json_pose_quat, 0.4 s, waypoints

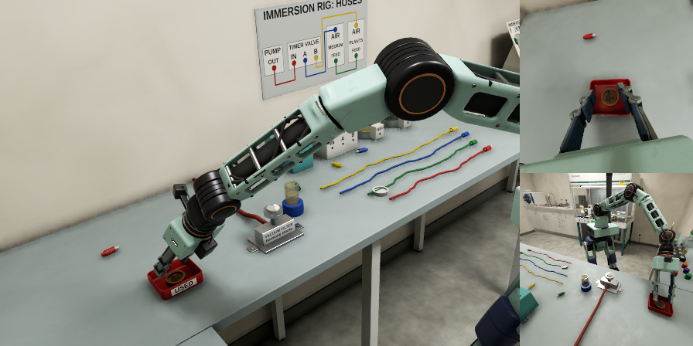R 808 -62 60, 51 -39 -77, -61 -79 0, 51. Base. Camera 528 673 607, 9 -90 -43, -99 -5 -10
{"arm": {"position": [0.808, -0.062, 0.060], "rotation": [0.109, 0.889, -0.304, 0.324], "gripper": 0.051}, "base": [0.000, 0.000, 0.000]}

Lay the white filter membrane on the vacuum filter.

{"arm": {"position": [0.767, -0.083, 0.126], "rotation": [0.112, 0.887, -0.314, 0.319], "gripper": 0.072}}
